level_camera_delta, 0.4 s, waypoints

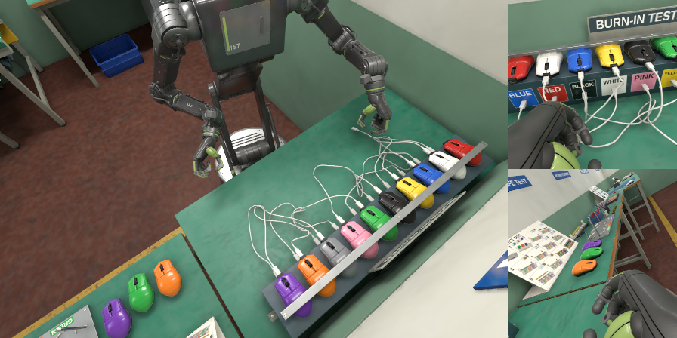R -180 753 394, 48 35 -81, -86 1 -51, 10, tips 18 29 106, 18 64 107, 6 43 74, -10 40 66, -22 39 60. L 377 751 558, -34 87 -36, -73 0 68, 9, tips 18 -30 106, 18 -64 107, 6 -44 74, -10 -41 66, -21 -39 60. Base. Camera 855, -5 87 48, 100 5 0

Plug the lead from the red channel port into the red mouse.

R501500500500500500501t500500500i500500500m500500500r500500500l500500500 L509512527500547500499t500499500i500500500m500500499r500500500l500500499
